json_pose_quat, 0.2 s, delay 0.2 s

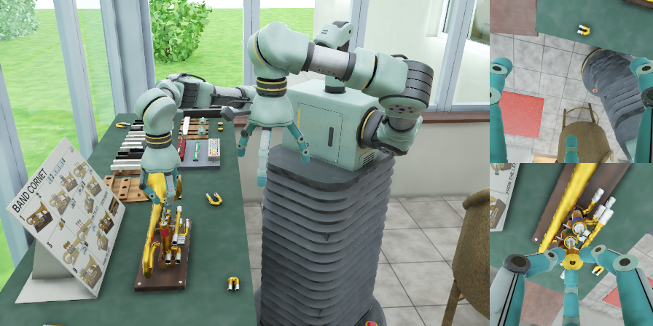R 604 -115 201, 0 0 -100, -73 68 0, 20, tips 0 -17 146, 16 10 146, -17 9 147. L 516 153 361, 0 0 -100, 0 -100 0, 142, tips 0 82 147, 71 -41 147, -71 -41 147. Base. Camera 1134 663 735, -66 -62 -43, -69 73 0
{"right": {"position": [0.604, -0.115, 0.201], "rotation": [0.001, -0.399, 0.917, 0.000], "gripper": 0.020, "thumb": [0.000, -0.017, 0.146], "index": [0.016, 0.010, 0.146], "middle": [-0.017, 0.009, 0.147]}, "left": {"position": [0.516, 0.153, 0.361], "rotation": [0.000, 1.000, 0.000, -0.001], "gripper": 0.142, "thumb": [0.000, 0.082, 0.147], "index": [0.071, -0.041, 0.147], "middle": [-0.071, -0.041, 0.147]}, "base": [0.000, 0.000, 0.000]}

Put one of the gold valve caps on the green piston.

{"right": {"position": [0.605, -0.116, 0.196], "gripper": 0.005, "thumb": [0.000, -0.011, 0.144], "index": [0.009, 0.007, 0.143], "middle": [-0.009, 0.005, 0.143]}}
